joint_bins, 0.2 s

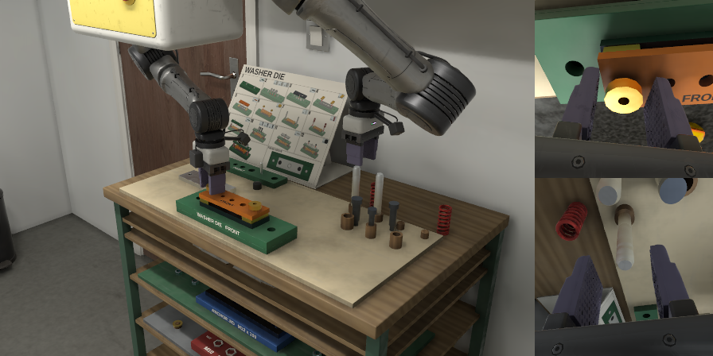R joints 36 39 -68 104 48 -84 -31, 421 -187 163, 0 0 -100, -100 1 0, 44. L joints 39 26 -112 117 28 -80 -89, 176 68 94, 0 0 -100, -27 -96 0, 41. Torso joints 591. Base. Camera -620 -875 635, 66 64 -39, 69 -73 -1

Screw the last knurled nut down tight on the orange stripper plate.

128 128 128 128 128 128 128 119 105 135 156 128 120 118 196 111 128 128 128 128
